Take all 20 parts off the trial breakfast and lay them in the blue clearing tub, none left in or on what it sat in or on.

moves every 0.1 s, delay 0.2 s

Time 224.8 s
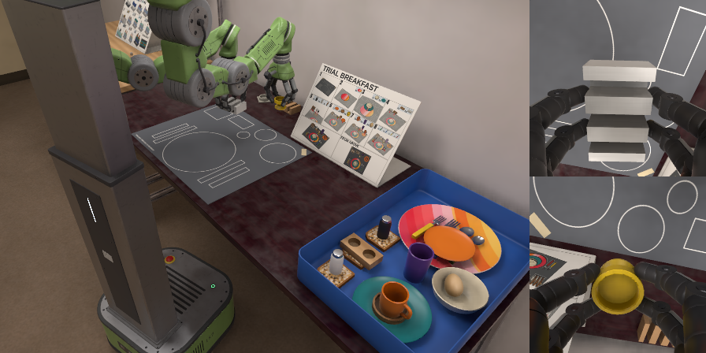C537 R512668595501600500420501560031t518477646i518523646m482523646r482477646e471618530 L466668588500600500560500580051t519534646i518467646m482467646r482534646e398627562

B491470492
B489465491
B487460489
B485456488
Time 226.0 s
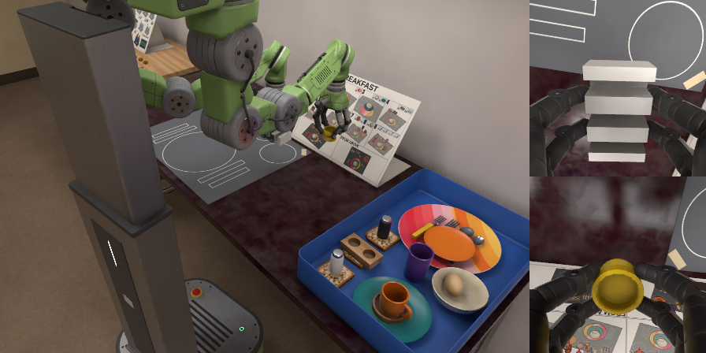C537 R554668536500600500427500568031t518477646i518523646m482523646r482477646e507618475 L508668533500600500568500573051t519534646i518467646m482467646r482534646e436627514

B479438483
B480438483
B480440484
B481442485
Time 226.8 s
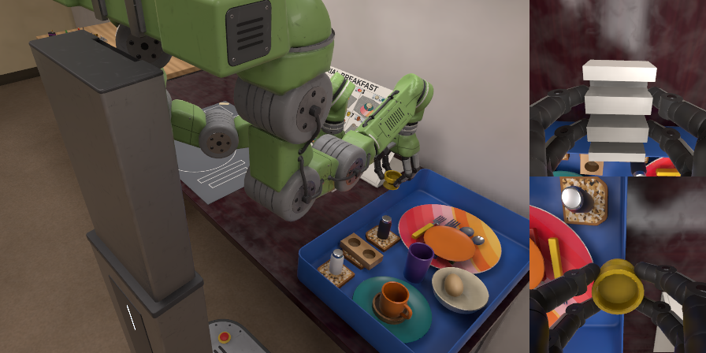C537 R589668473500600500434500575031t518477646i518523646m482523646r482477646e536618418 L543668475500600500575500566051t519534646i518467646m482467646r482534646e470627464

B487459489
B489464490
B490470492
B492476494
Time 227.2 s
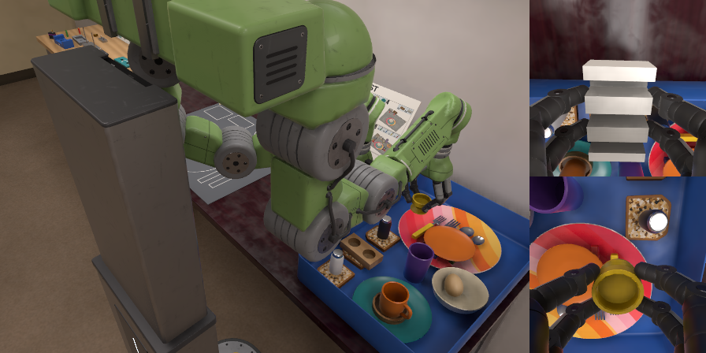C537 R601668448500600500437500577031t518477646i518523646m482523646r482477646e545618396 L555668452500600500578500563051t519534646i518467646m482467646r482534646e481627444

B494481495
B496487496
B498493498
hold
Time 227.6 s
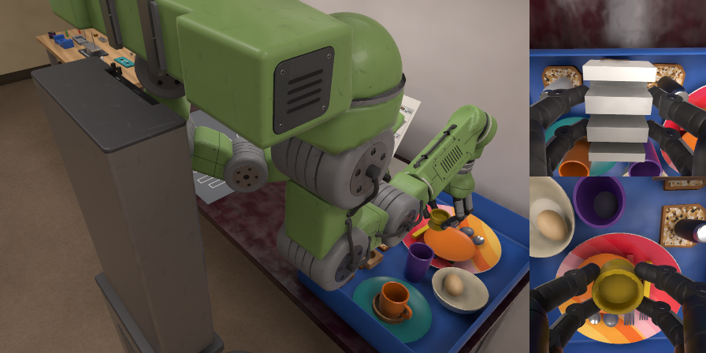C537 R607668434500600500438500579031t518477646i518523646m482523646r482477646e550618383 L561668440500600500579500561051t519534646i518467646m482467646r482534646e487627433

hold
hold
hold
hold
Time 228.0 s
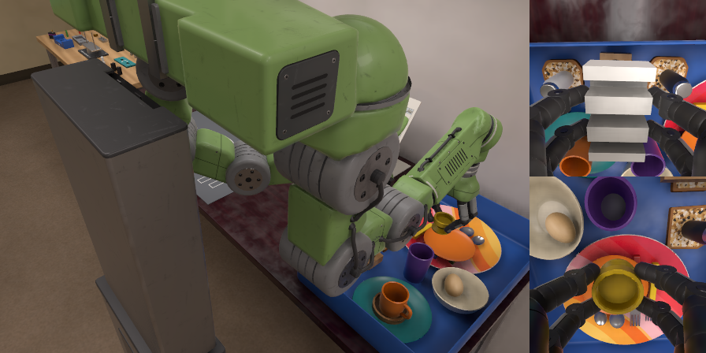C537 R608668433500600500439500579031t518477646i518523646m482523646r482477646e551618381 L562668438500600500579500561051t519534646i518467646m482467646r482534646e488627431

R506499503 L500506496
R515499508 L500515493
R525501514i500490497m500490497r500510497 L500525493
R530506517t500508498i500489497m500488496r500512497 L500533495500499499500
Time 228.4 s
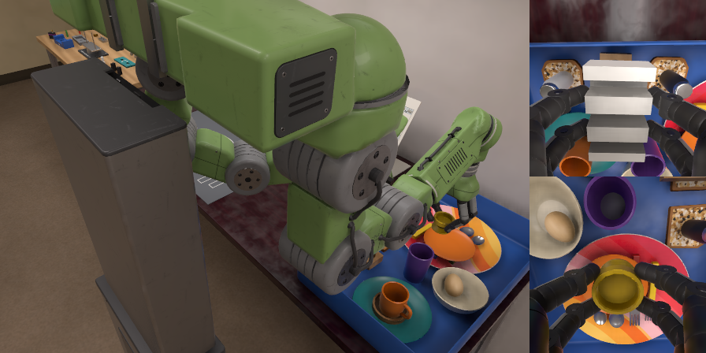C537 R609668433500600500439500579031t518477646i518523646m482523646r482477646e552617382 L562669437500600500579500561051t519534646i518467646m482467646r482534646e488628431

R524521514t500509497i500487496m500486495r500513496 L500535497
R513535508t500510497i500486496r500514496 L499533499
R504539503501500499500 L498525499
R500536500 L497516499
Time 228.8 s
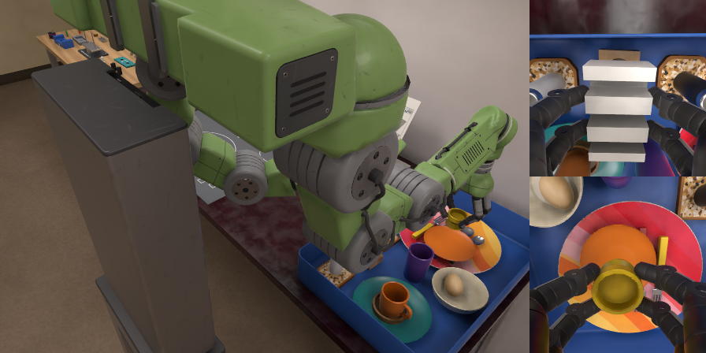C537 R620672440499600499439500579030t519477646i518523646m482523646r482477646e562614389 L562683435500600500579500562051t519534646i518467646m482467646r482534646e486635430

R498528499 L498507500
R498519499 L499501500
R499509500
Rt499507498i500489497m500489497r500511497
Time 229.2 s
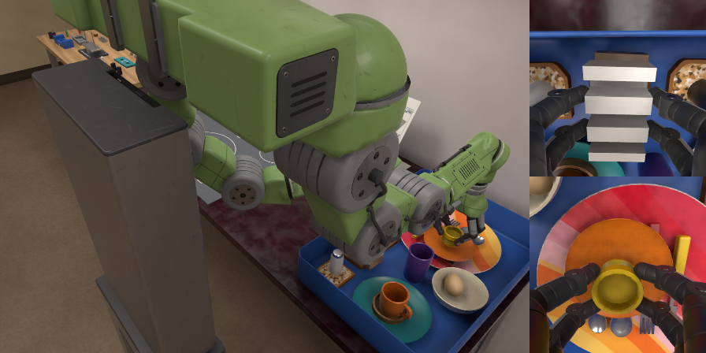C537 R622688440499600500439500579030t519477646i518523646m482523646r482477646e563618391 L562691435500600500579500562051t519534646i518467646m482467646r482534646e485637430

Rt499506499i500492498m500492498r500509498
R498499499
Rt500506498r500509497
hold
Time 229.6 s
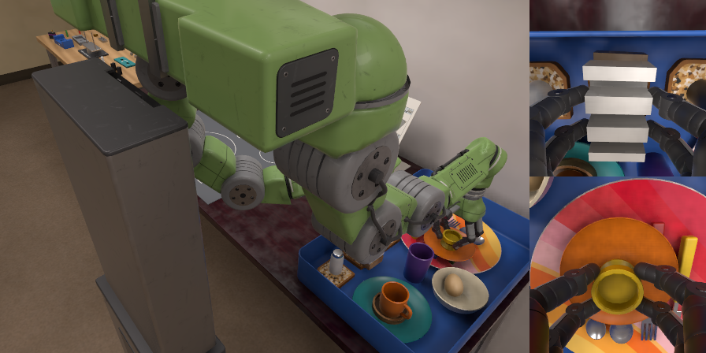C537 R622691441500600500439500579030t519477646i518523646m482523646r482477646e563619390 L562691435500600500579500562051t519534646i518467646m482467646r482534646e485637430

hold
R498499499 L498499501
hold
hold
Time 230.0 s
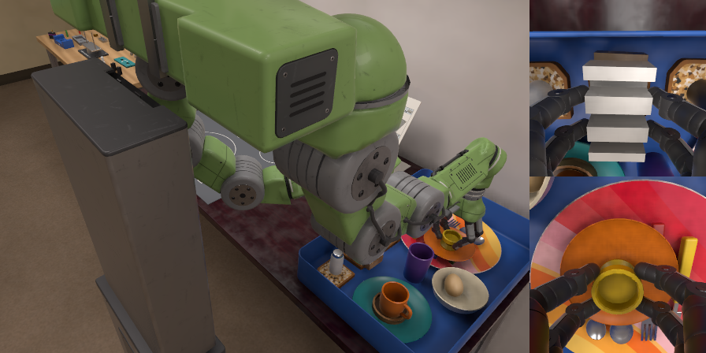C537 R622691440500600500439500579031t519477646i518523646m482523646r482477646e563619390 L562691435500600500579500562051t519534646i518467646m482467646r482534646e485637430

hold
Rt500503499i500496499m500496499r500505499 Lt500495499i500508499m500508499r500492499
Rt500500501i500499500m500499500r500501500 Lt500501500i500501500m500501500r500499500
Rt500499500i500501500m500501500r500499500 Li500499500m500499500r500501500
Rt500498500i500501500m500501500r500498500 Lt500501500i500498500m500498500r500502500
Ri500502500m500502500r500498500 Lt500502500i500498500m500498500r500502500
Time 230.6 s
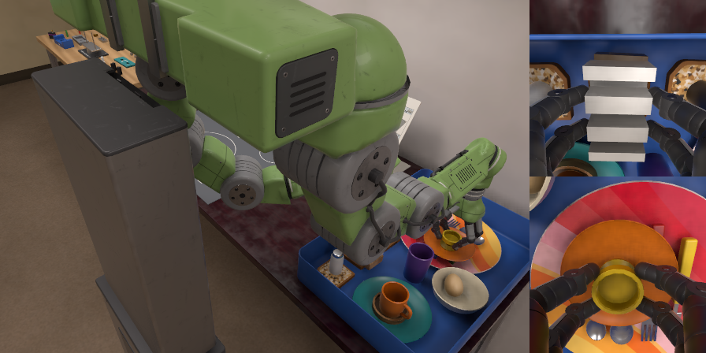C537 R622691440500600500439500579032t519476646i518524646m482524646r482476646e563619390 L562691435500600500579500562052t519535646i518466646m482466646r482534647e485637430

Rt500497500i500503500m500503500r500497500 Lt500503500i500497500m500497500r500502500
Rt500494500i500507500m500507500r500494500 Lt500506500i500494500m500494500r500506500
Ri500506500m500506500
hold
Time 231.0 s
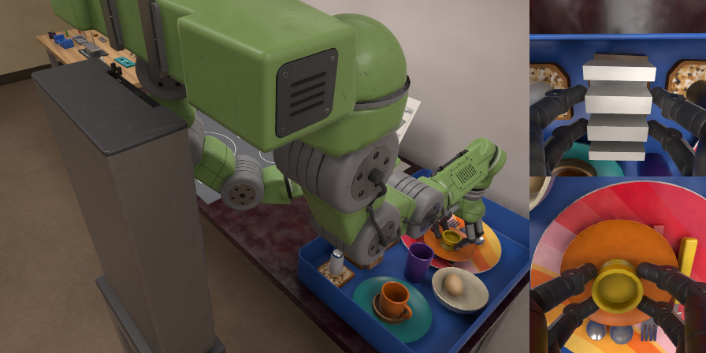C537 R622691440500600500439500579036t519474646i518526646m482526646r482474646e563619390 L562691435500600500579500562057t519537646i518464646m482464646r482537647e485637430

Li500498500m500498500
R499494500 L499495500
R499486500 L499487500
R498475500 L499475499
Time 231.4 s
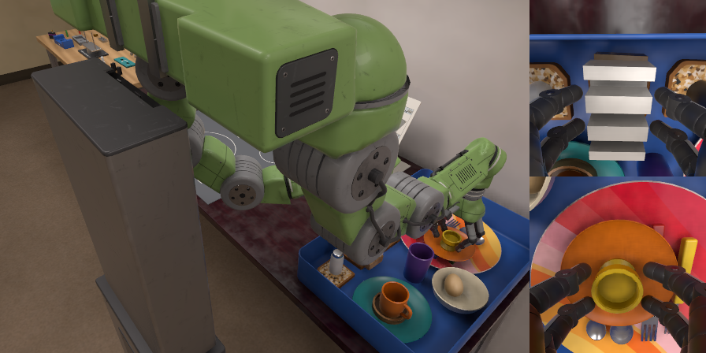C537 R622691440500600500439500579047t519468647i518532646m482531646r482469646e563619390 L562691435500600500579500562067t519542646i518459646m482459646r482542647e485637430

R498464500 L499464499
R496456497 L496457497
R491454493 L491455493
R483458487 L484458487
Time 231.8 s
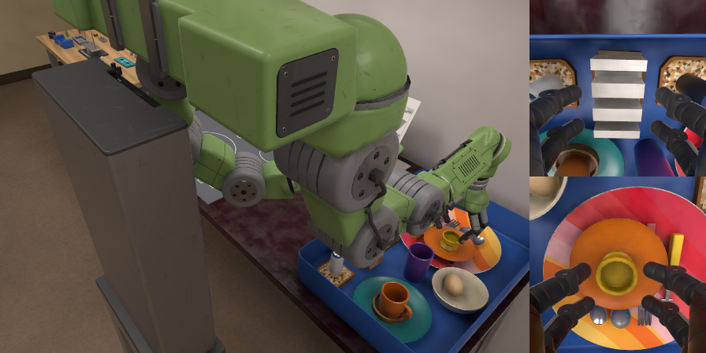C537 R622680440500600500439500579048t519468647i518532646m482532646r482468646e562616390 L562681435501600500579499562067t519542646i518459646m482459646r482542647e486634430

R475463480 L476463480
R471469476 L471470476
R471474476 L471474476
R476480481 L476480480
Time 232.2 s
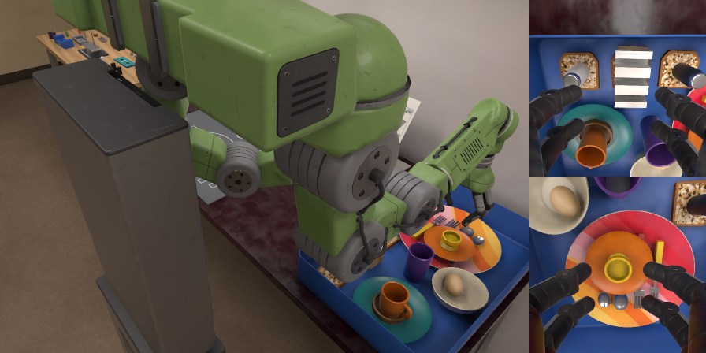C537 R615662435501600501439500579048t519468647i518532646m482532646r482468646e556613385 L556663430501600500578499562067t519542646i518459646m482459646r482542647e482627428

R484487487 L483486486
R491493493 L491493493
R496497497e499498499 L497498497e497489500
Re501503501 L499500499e499493500
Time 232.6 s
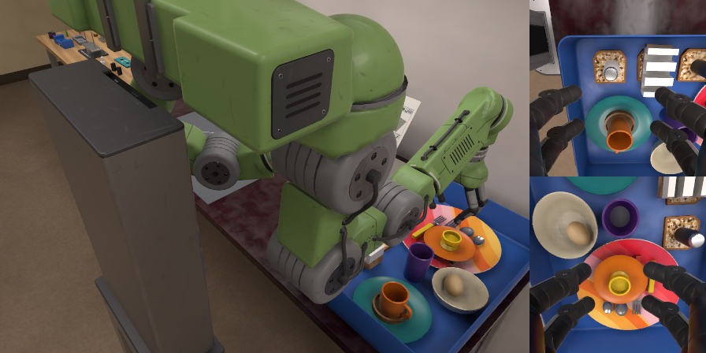C537 R605653426501600501439500579048t519468647i518532646m482532646r482468646e548611377 L545653421501600501579499562067t519542646i518459646m482459646r482542647e474620426

hold
hold
hold
hold
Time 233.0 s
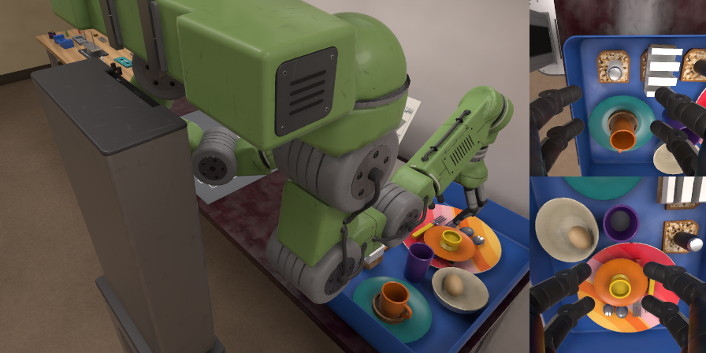C537 R604653426500600500439500579048t519468647i518532646m482532646r482468646e548611377 L545653421500600500579500562067t519542646i518459646m482459646r482542647e473617426

hold
hold
hold
hold
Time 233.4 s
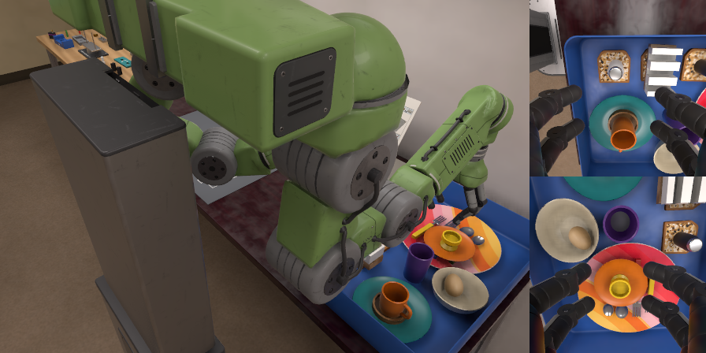C537 R604652426500600500439500579048t519468647i518532646m482532646r482468646e548611377 L545653421500600500579500562067t519542646i518459646m482459646r482542647e473617426

hold
hold
hold
hold
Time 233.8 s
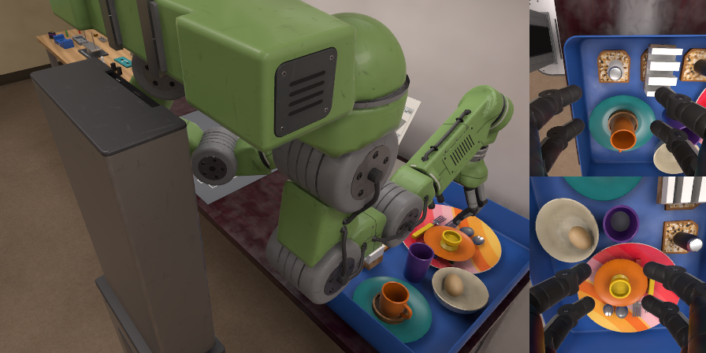C537 R604652426500600500439500579048t519468647i518532646m482532646r482468646e548611377 L545653421500600500579500562067t519542646i518459646m482459646r482542647e473617426

hold
hold
hold
hold
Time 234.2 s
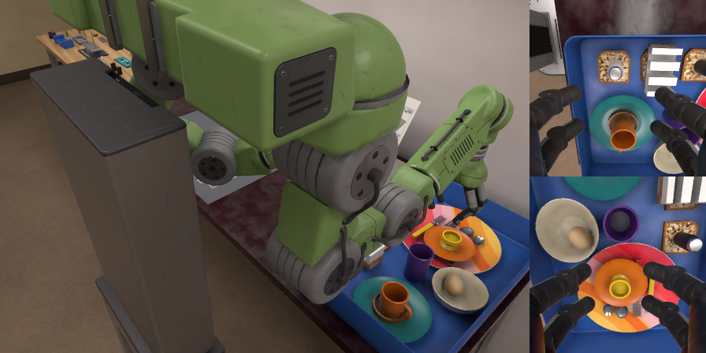C537 R604652426500600500439500579048t519468647i518532646m482532646r482468646e548611377 L545653421500600500579500562067t519542646i518459646m482459646r482542647e473617426

done
